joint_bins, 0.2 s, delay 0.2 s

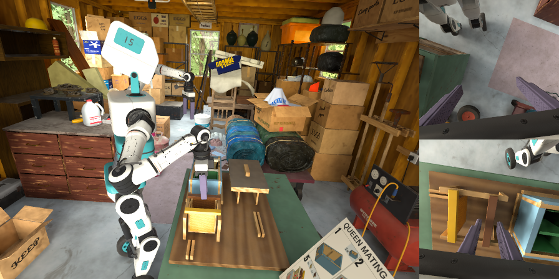R joints -52 59 74 125 81 -110 32, 237 -521 145, 8 -5 -100, 47 88 0, 36. L joints 139 37 -126 100 -54 82 -131, 439 199 266, 0 0 -100, 0 100 0, 128. Torso joints 395. Base. Camera -101 -1201 689, 42 83 -37, 90 -44 5

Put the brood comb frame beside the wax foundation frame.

128 116 126 137 118 137 124 72 128 128 128 128 128 128 128 255 128 128 128 128
